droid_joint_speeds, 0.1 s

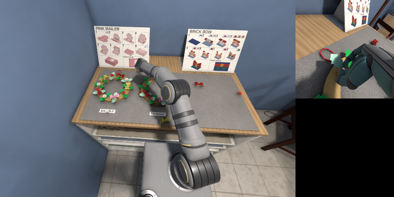R joints -16 59 19 56 -62 69 132, 645 148 907, 33 9 -94, 25 -97 0, 6, tips 14 26 90, 15 51 92, 6 37 57. Torso joints 541. Base. Camera 12 163 1503, 58 3 -81, 6 -100 0

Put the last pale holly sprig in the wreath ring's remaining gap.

[-0.02, 0.12, -0.03, -0.08, 0.00, -0.02, 0.04, 0.97, 0.000, 0.000, 0.000, 0.000, 0.000, 0.000, 0.000, 0.000, 0.000, 0.000, 0.000, 0.000, 0.00]
